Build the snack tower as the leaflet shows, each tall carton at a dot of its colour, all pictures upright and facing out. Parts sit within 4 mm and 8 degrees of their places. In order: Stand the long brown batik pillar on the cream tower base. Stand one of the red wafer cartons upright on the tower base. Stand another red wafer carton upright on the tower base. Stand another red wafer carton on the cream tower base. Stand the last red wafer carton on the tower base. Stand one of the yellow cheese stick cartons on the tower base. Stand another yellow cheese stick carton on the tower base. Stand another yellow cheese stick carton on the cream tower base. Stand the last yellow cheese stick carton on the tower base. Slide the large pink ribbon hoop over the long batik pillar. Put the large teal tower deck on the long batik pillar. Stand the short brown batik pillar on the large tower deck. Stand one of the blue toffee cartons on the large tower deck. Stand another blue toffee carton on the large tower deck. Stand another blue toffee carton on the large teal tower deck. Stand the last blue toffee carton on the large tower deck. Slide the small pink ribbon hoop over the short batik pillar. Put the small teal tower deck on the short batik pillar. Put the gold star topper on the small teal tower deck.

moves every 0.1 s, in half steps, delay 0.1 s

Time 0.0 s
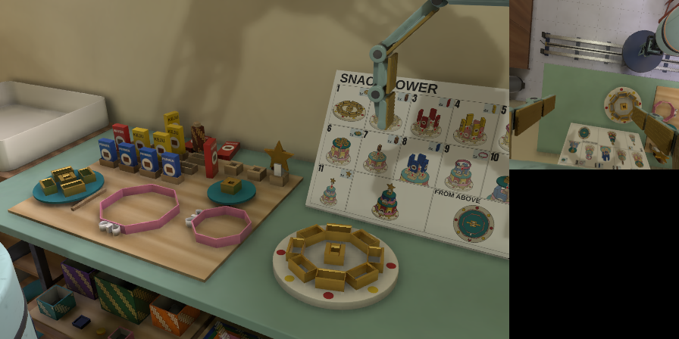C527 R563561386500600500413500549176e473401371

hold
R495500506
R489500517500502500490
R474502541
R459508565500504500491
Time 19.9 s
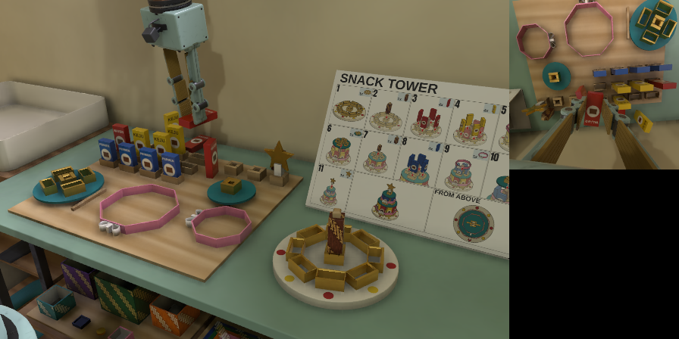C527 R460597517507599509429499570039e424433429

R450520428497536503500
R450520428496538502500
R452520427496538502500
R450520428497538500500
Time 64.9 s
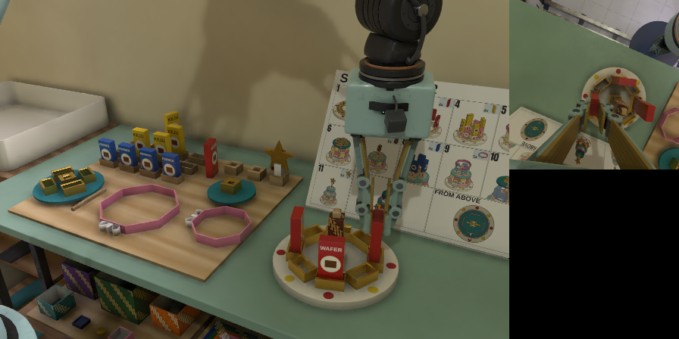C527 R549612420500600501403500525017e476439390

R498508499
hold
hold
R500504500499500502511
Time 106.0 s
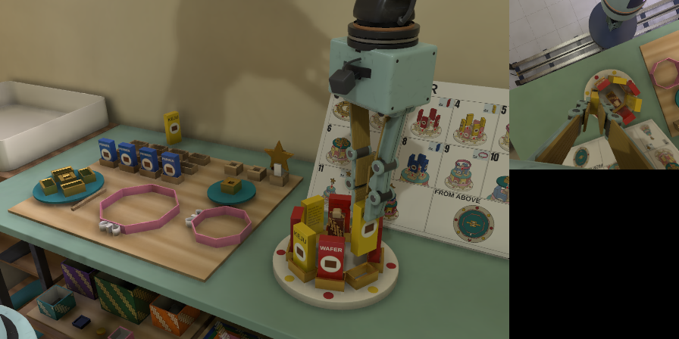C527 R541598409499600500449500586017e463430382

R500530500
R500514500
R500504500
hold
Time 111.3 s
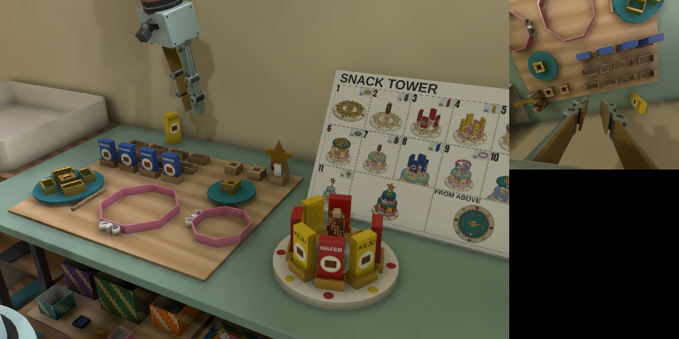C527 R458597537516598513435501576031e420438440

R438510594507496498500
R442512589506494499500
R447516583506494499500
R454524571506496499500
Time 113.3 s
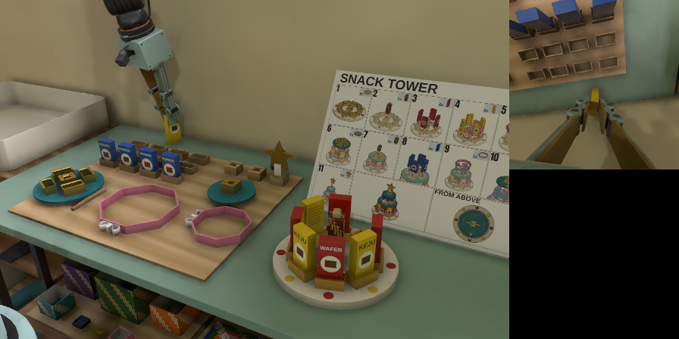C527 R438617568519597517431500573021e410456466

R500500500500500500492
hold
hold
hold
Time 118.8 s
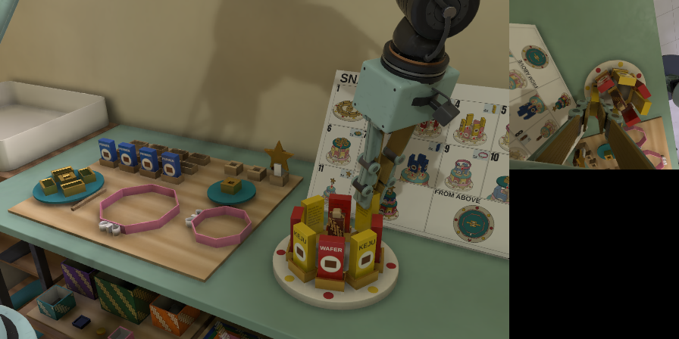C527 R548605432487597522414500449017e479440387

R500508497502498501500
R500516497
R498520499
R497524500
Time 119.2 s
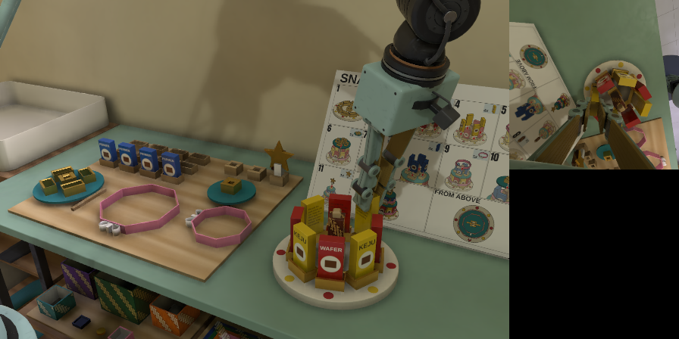C527 R548607431486596522414500448017e481441387

R498524499
R500522500
R500516500
R500508500
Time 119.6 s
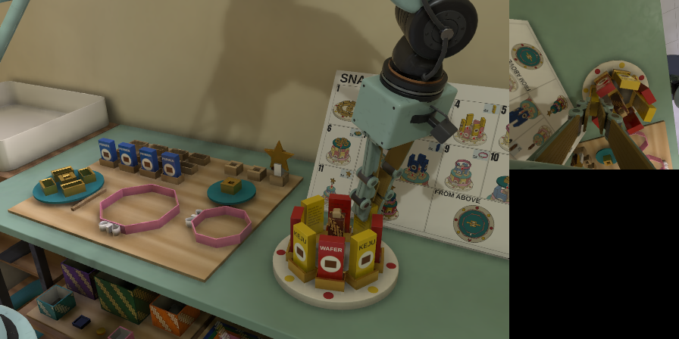C527 R547612431486596523414500448017e484443387

hold
hold
R501502498500500500511
hold
hold
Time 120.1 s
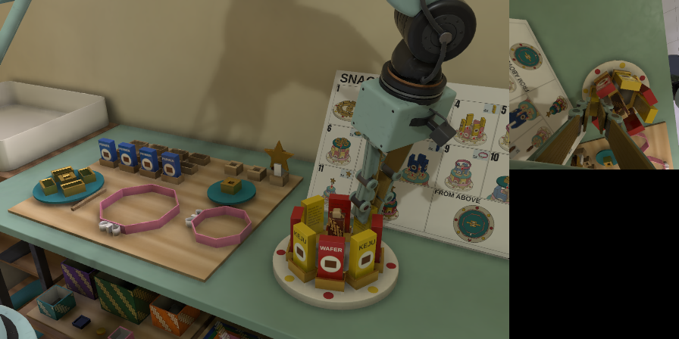C527 R547612431486596523414500449017e484443388

hold
hold
hold
R500494500
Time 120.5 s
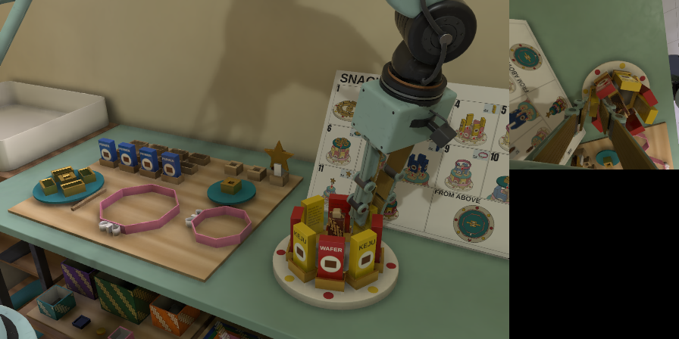C527 R547613431486596523414500449028e484443387

R500480500
R499456502
R496428502
R476420504496506502503
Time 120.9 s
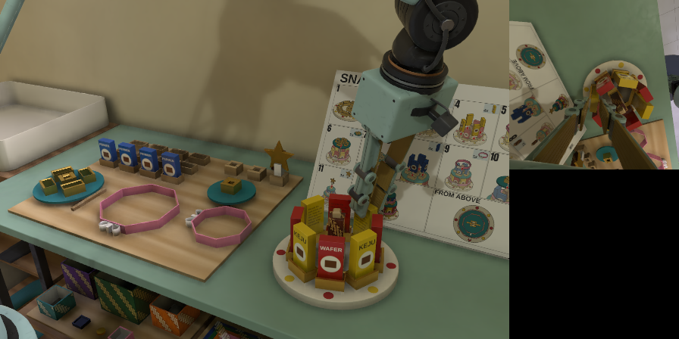C527 R547607431487596523414500449028e481441387

R441430509492514504500
R412458516489520504506
R395482517488522505500
R389502518486524507503
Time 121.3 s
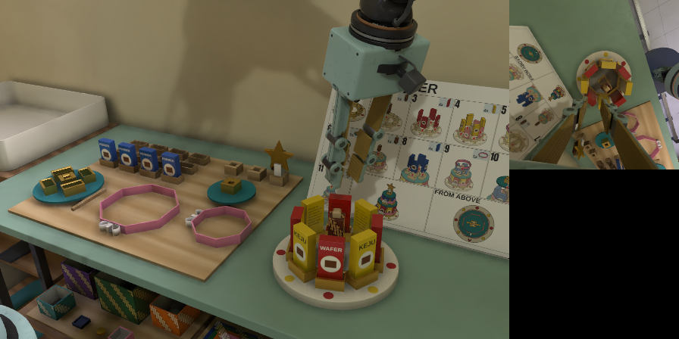C527 R535594433488598519409497458034e466432385

R387514518486526507500
R389516518485526506503
R392518518485524506500
R389520518486524507504
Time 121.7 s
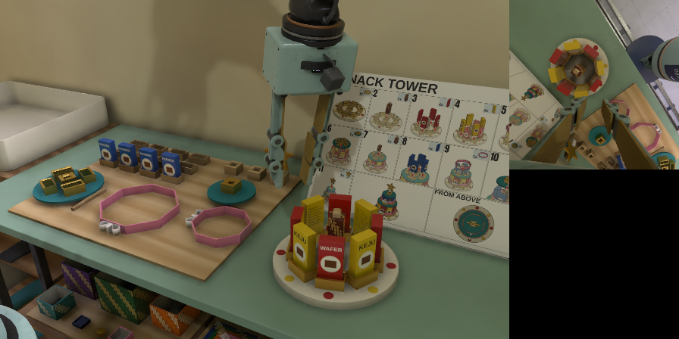C527 R512597437489599511403492477040e452427388

R389520518488524505500
R389520518486524504503
R389520518487524503500
R389520518489526504503
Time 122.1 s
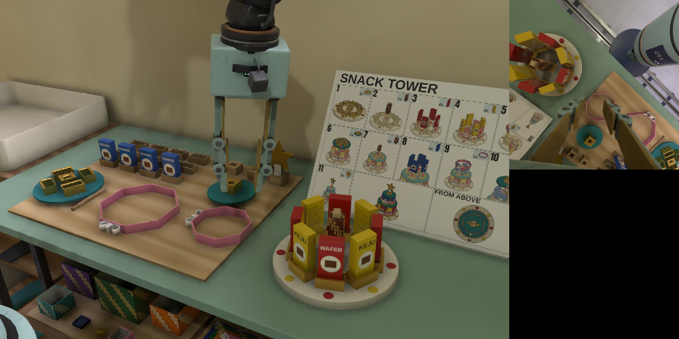C527 R490601441490599503401490495047e442424392

R389518518489526504500
R391520519489526504503
R391520519487524503500
R389520515489524504503
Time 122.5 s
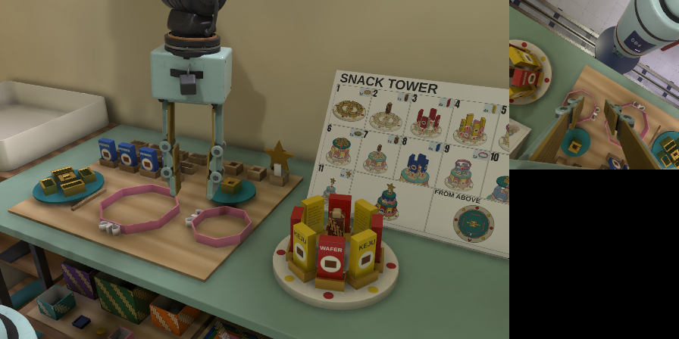C527 R467605444491600496401492515053e432423397

R389520518489526504500
R394520516489526504503
R395522517489524504500
R399526516490522502503
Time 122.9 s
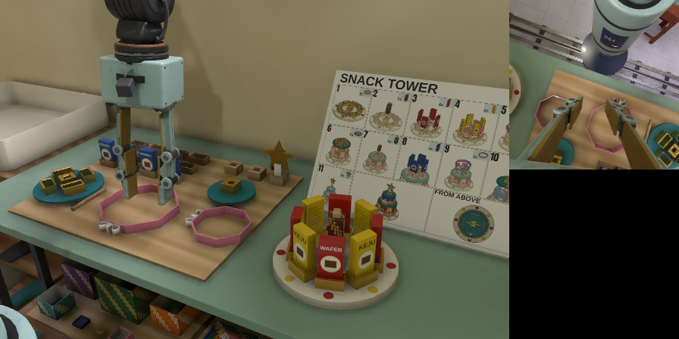C527 R445609448492599488406496533059e423423404

R406530516490522502500
R419536514492520504500
R437542510495516503500
R458542507498510506500
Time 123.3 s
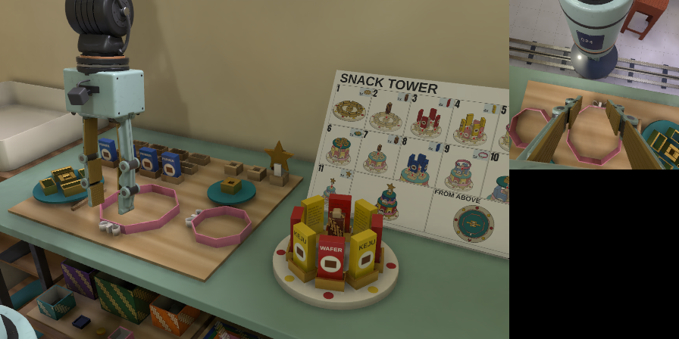C527 R427616451493598482411502546062e417426415

R481534505
R496522502
hold
hold
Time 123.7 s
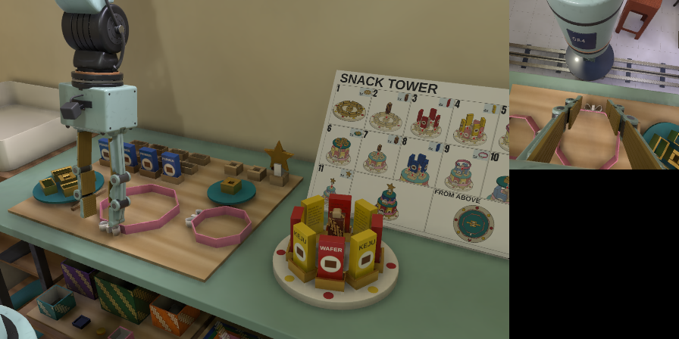C527 R423622451490598481413501549062e417430424

hold
hold
R500508500
R500516500
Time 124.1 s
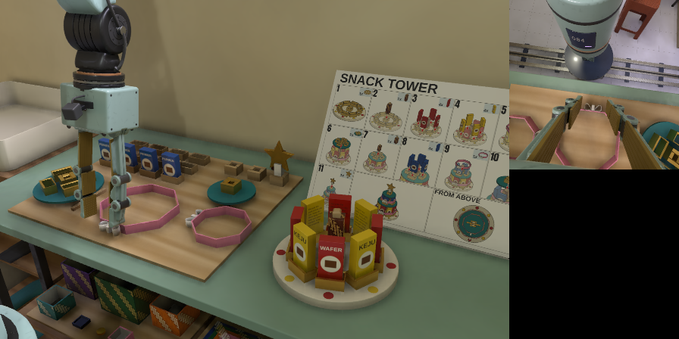C527 R423622451490598482413500549062e418430424

R500528500
R500530500500500500488
R500528500
R500518500
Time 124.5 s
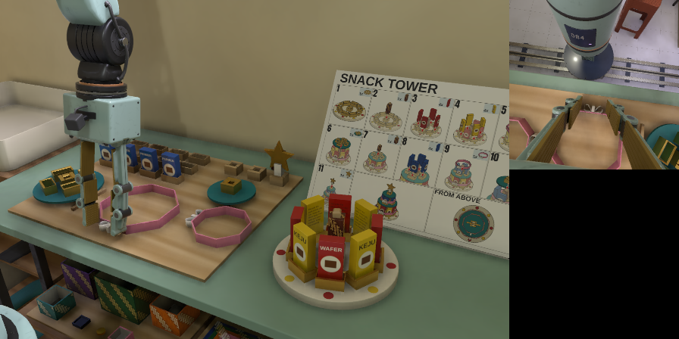C527 R423627451489598482413500549060e420432429

R500508500501500498500
hold
hold
R500500500500500500494
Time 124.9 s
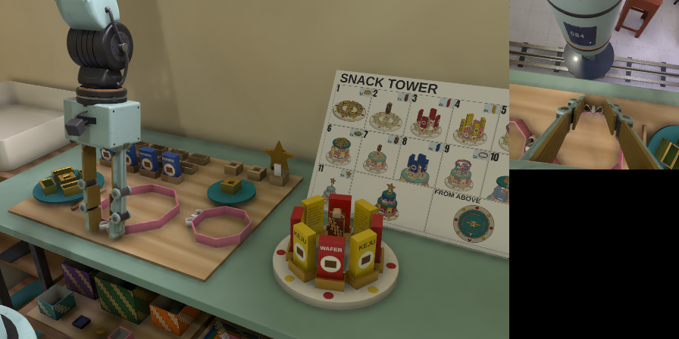C527 R423629451490598482413500549050e420434432

hold
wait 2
R500484500
R500466500
R501434498
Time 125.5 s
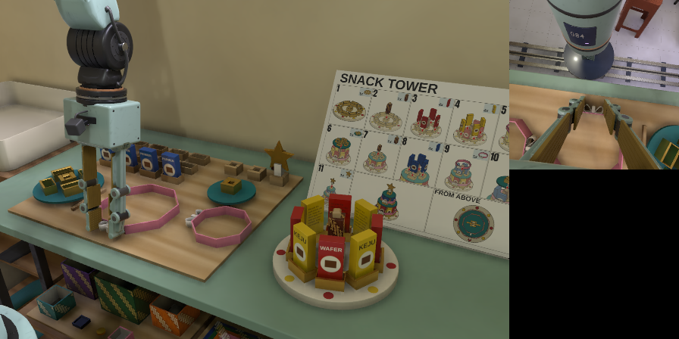C527 R423628451490598482413500549047e420433431

R506414499500502500500
R528404492501512498500
R554414488501524498500
R575436481501532498500
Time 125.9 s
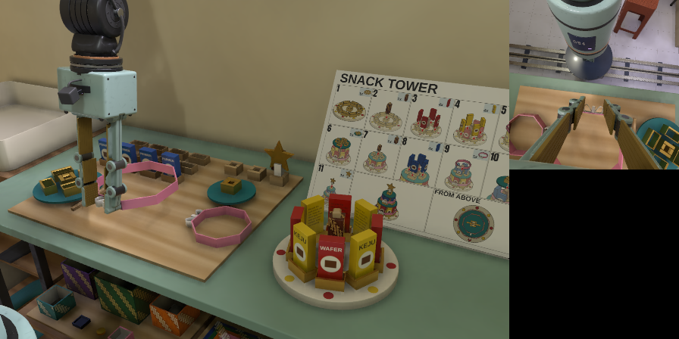C527 R425612451490598483414500551047e415425412

R585458479500536497500
R589474477498538496500
R589482477498538496500
R589488477498538496500
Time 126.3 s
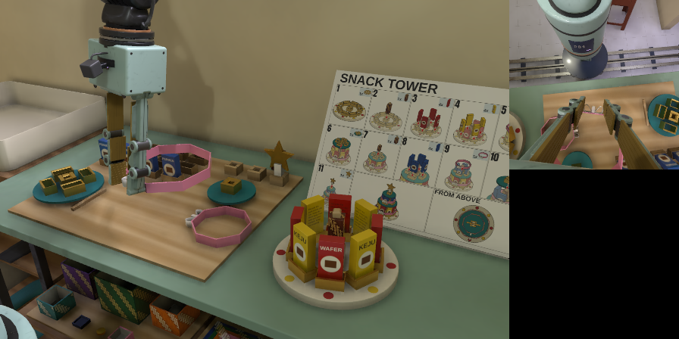C527 R441601447486598488429499571047e419421399

R590490478498538496500
R590492478497538495500
R589492477497538495500
R589492477498538496500
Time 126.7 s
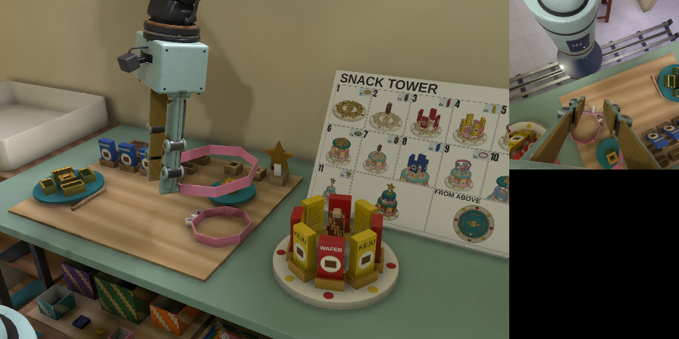C527 R459599442483598493451498587047e427421395

R592492477498540496500
R592492477498538496500
R589492477497538497500
R589492477497538497500
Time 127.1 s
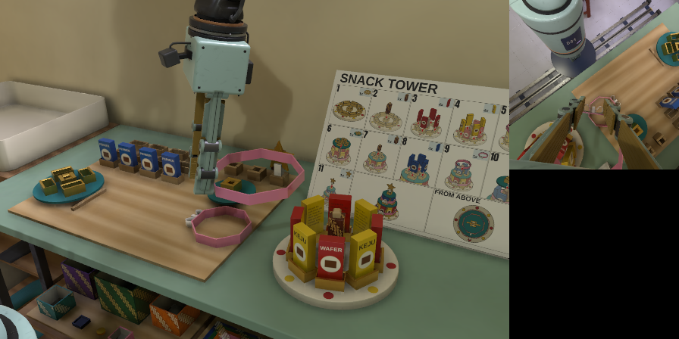C527 R477597438482598498477498597047e436423391

R590496478497540497500
R590500476497538500500
R589504477497538500500
R581516481497534500500
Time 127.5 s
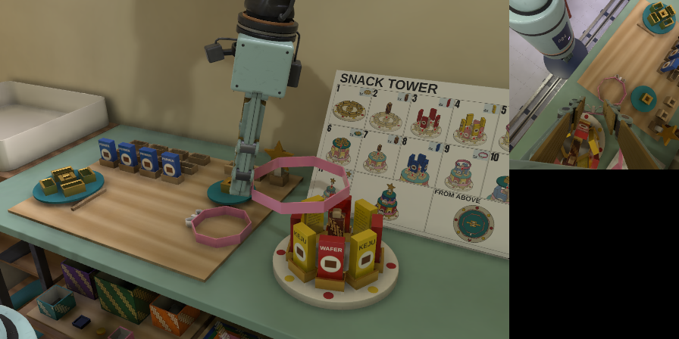C527 R495596433480598503504498600047e445425389

R565526484497528500500
R540530489497516497500
R517526496498506496500
R503516500498502496500
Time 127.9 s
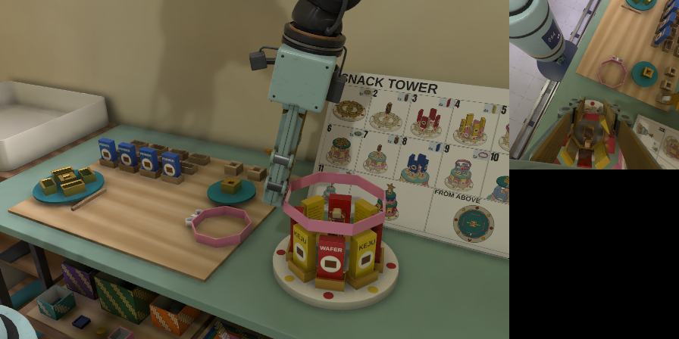C527 R509600430478597506524500597047e457429389

hold
R500500500
hold
hold
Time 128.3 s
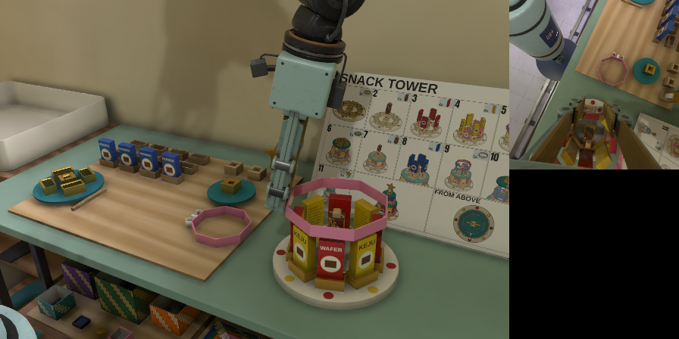C527 R509602430479598505525500597047e458430390

R503504500
R504506501
R504510501
R504510501
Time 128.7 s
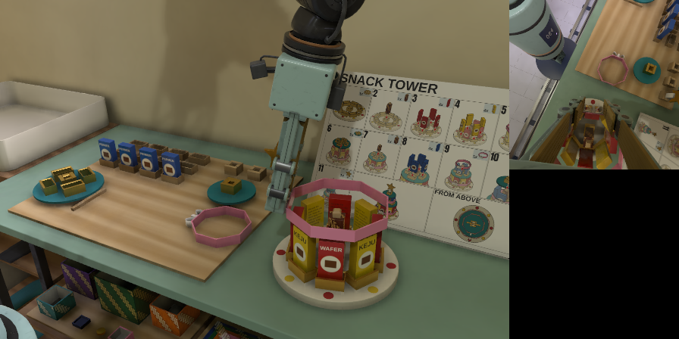C527 R509603430480598505524500597047e458430390

R504512501
R503512500
R501512498
R501514498
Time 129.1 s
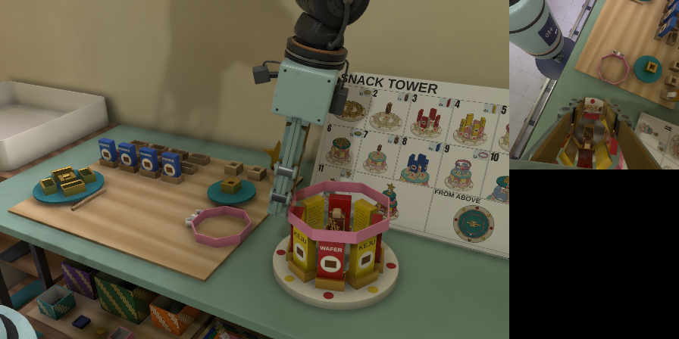C527 R510605430480598505524500597047e460431391

hold
R500510500500500500500
R500510500
hold
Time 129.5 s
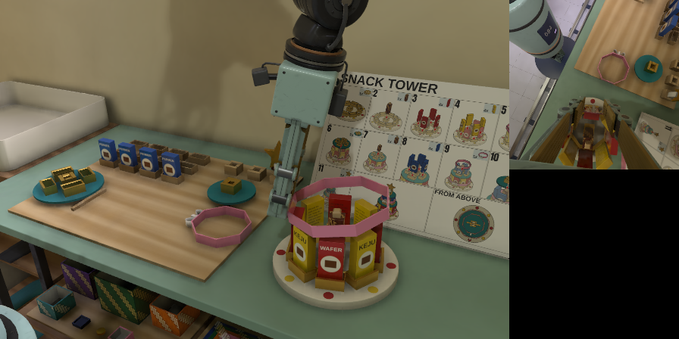C527 R510605430480598505524500597047e460431391

hold
R500500500
R500492500
R500484500
R500482500
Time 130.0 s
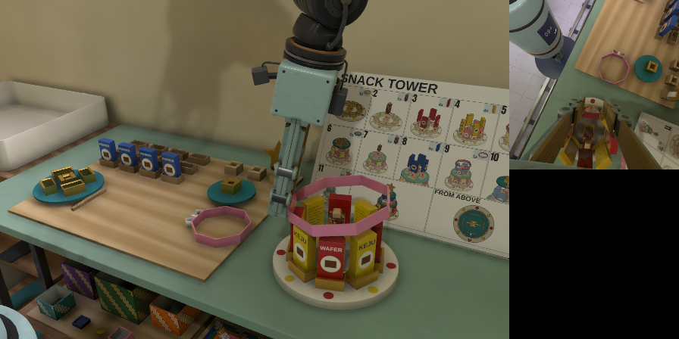C527 R510604430480598505524500597047e459431391

R500486500
hold
hold
hold
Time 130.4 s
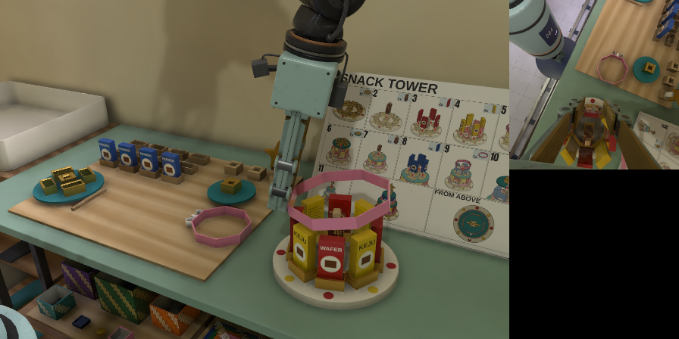C527 R510602430480598505524500597047e458430390

R500488500
R501472498
R503444497
R509426495
R535434480502500504500
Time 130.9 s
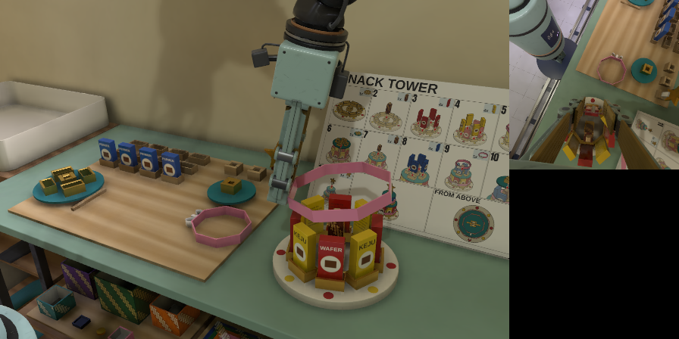C527 R510596430480598505524500597047e454428388

R567460462501500508500
R590494450501500511500
R593516447500500510500
R591534446501500508500
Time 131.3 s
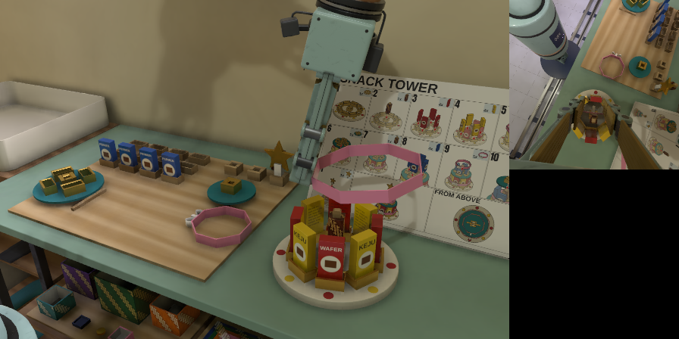C527 R521586423477597507525499597047e458428384

R590538447501500506500
R590540447501500506500
R589542449501500506500
R585546451499500504500
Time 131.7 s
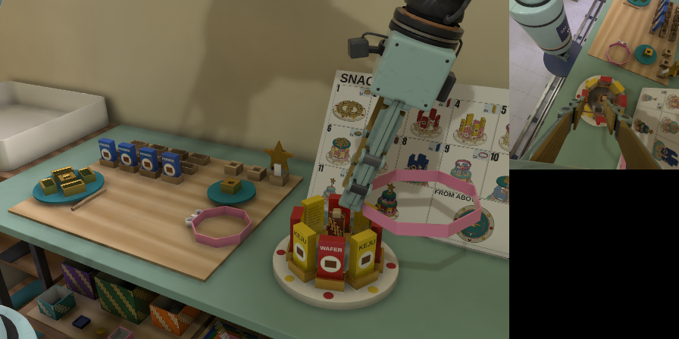C527 R540593412470595508525499597047e477437381

R579548454499500504500
R571552460
R565560462500498503500
R547562471
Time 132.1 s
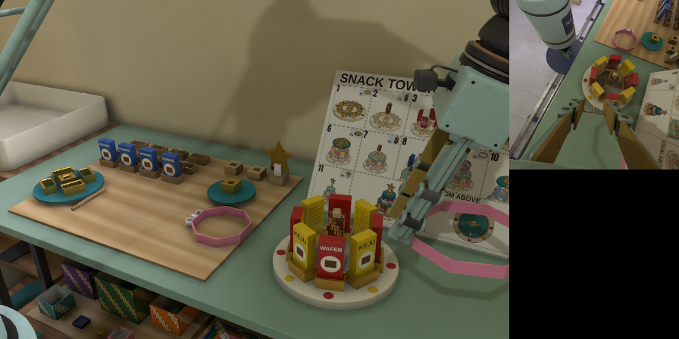C527 R556602403465593509525500597047e495449378

R536570478
R519570490
R509568495
R501566498
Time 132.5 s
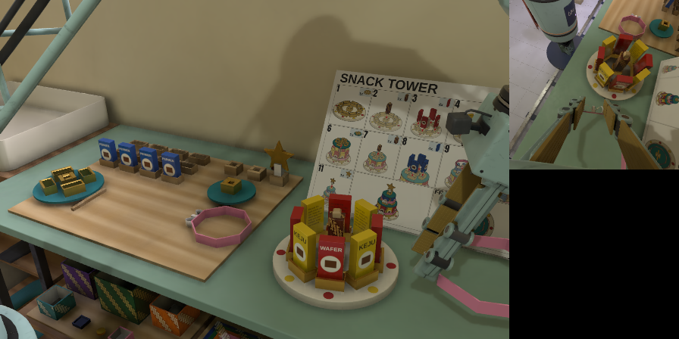C527 R564615398464593509524500597047e507459377

R498562499500500497500
R500548500
R500530500
R500518500
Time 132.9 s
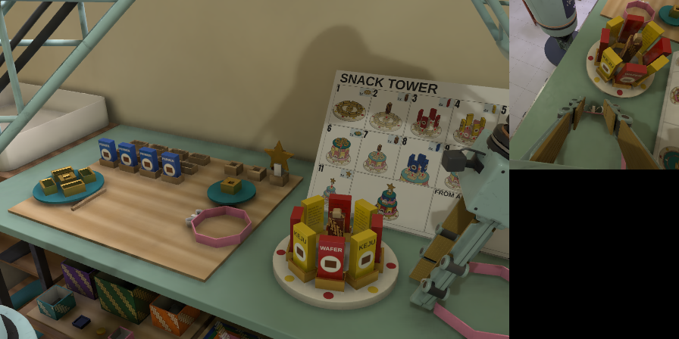C527 R564628398464593509524500597047e513465377

R500514500
R500508500
hold
hold
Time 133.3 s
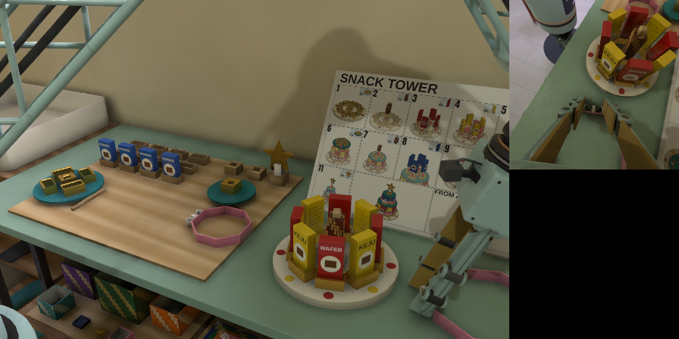C527 R564631398465593509524500597047e514466378

R500502500500500500510
hold
hold
hold
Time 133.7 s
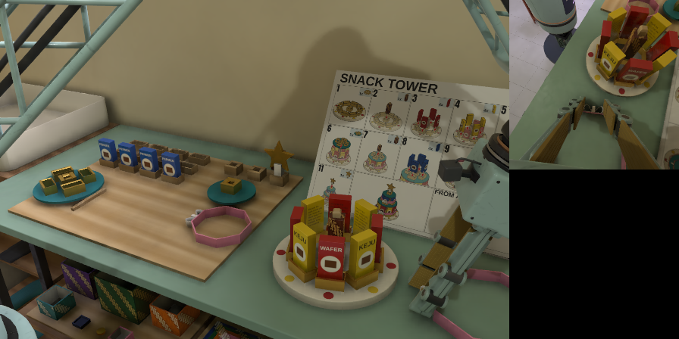C527 R564631398465593509524500597051e514466378

hold
hold
R500500500498500493500
R497502500495500481500
R493500502493500471500
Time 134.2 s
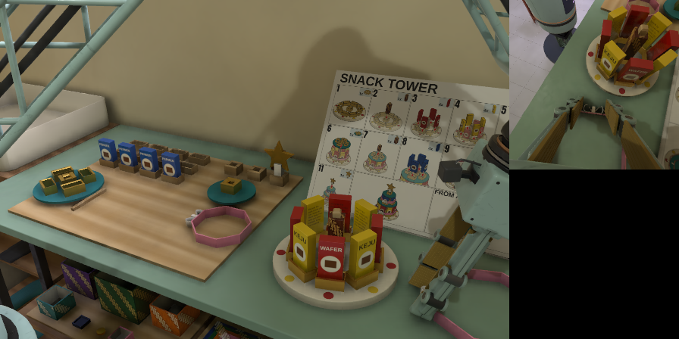C527 R564631398466594509524500597057e513465378

R495500503491500464500
R496500502491500461500
R496500502489500463500
R496498502492500472500
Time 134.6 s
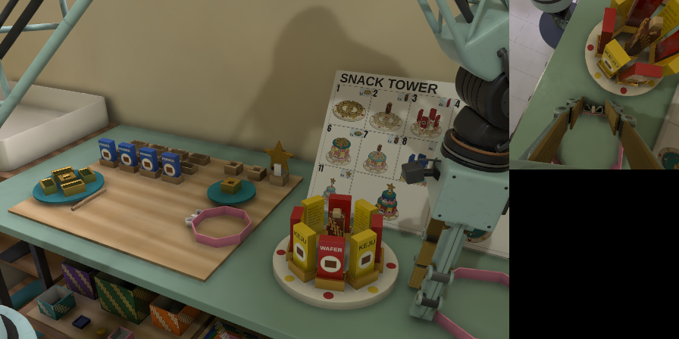C527 R563632398488599503524500597057e502455381

R497498503496500486500
hold
hold
R500500500500500500487
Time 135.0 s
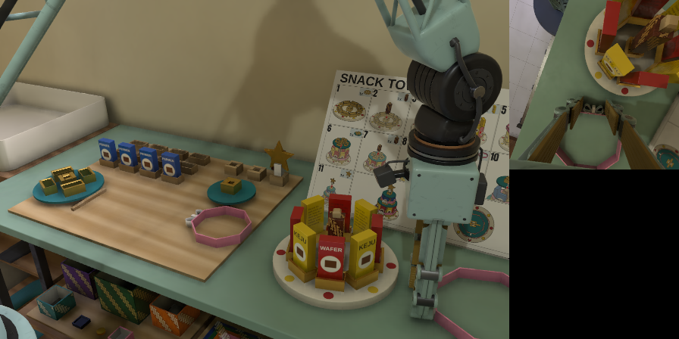C527 R563631398500600500524500597057e496451382

R500500500
hold
hold
hold
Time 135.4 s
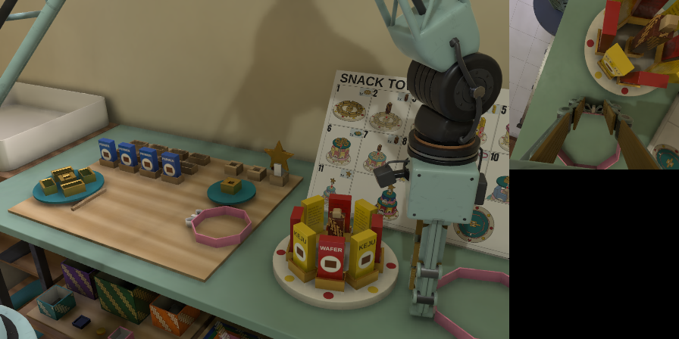C527 R563631399500600500524500597047e496450383

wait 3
R500486500
R500468500
R500438500
R499414502
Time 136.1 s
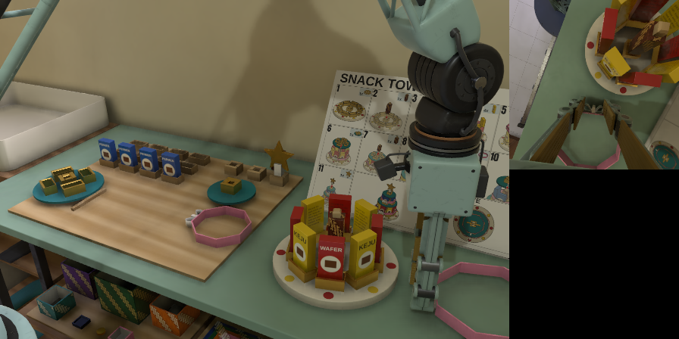C527 R563627399500600500524500597047e494449382

R495394503
R485392509
R457410524
R430432541
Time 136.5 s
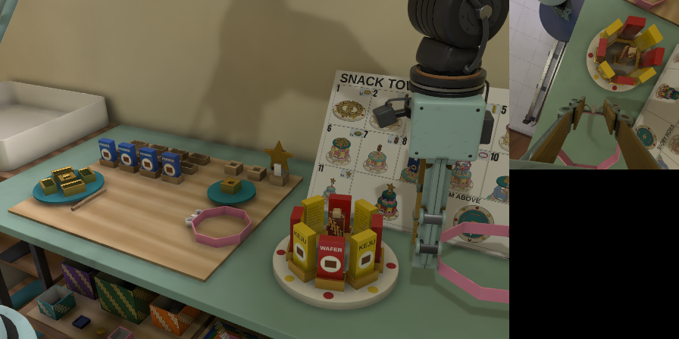C527 R561606400501600500524499597047e481439379

R411458551
R403472555
R399484557
R399490557
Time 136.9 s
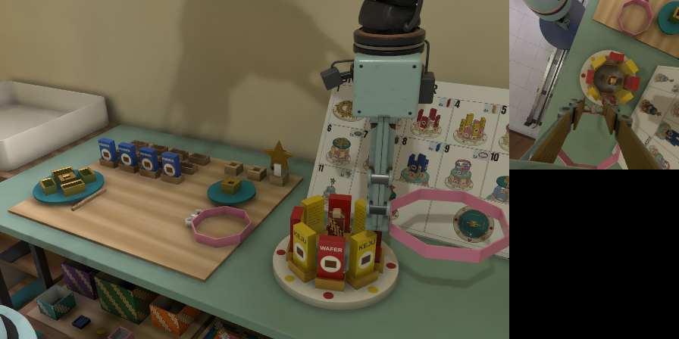C527 R543598410502600500524500597047e464431382

R400496555
R401498554
R408502552
R415506549
